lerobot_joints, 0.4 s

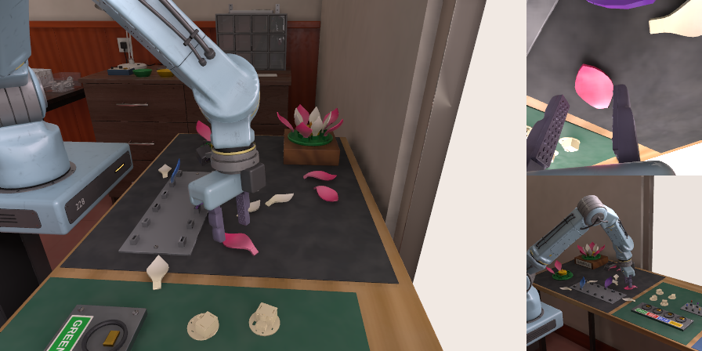R joints 48 46 40 106 -59 47 41, 543 -183 35, 7 -5 -100, 56 83 0, 44. Torso joints 428. Camera 609 -618 324, -6 90 -44, 100 7 0
{"j1.pos": 47.5, "j2.pos": 45.5, "j3.pos": 39.6, "j4.pos": 106.4, "j5.pos": -59.4, "j6.pos": 47.1, "j7.pos": 41.0, "grip.pos": 62, "t1.pos": 428.4}

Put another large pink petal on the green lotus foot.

{"j1.pos": 46.8, "j2.pos": 48.0, "j3.pos": 38.6, "j4.pos": 105.7, "j5.pos": -61.4, "j6.pos": 45.6, "j7.pos": 42.3, "grip.pos": 62, "t1.pos": 428.1}
